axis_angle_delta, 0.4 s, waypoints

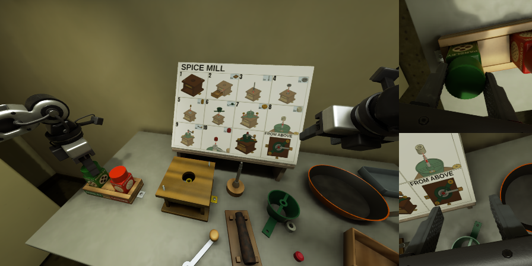R 420 -274 1067, 61 -8 -78, -14 -99 -1, 61. L 384 385 929, 0 0 -100, -51 -86 0, 47. Base. Camera 128 7 1272, 81 7 -58, 9 -100 0

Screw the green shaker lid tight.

right position: 0.0 0.0 0.0
left position: 0.0 0.1 -0.1; rotation: 0.00 0.01 -1.00 49.2; gripper: 4.1
base: 0.0 0.0 0.0
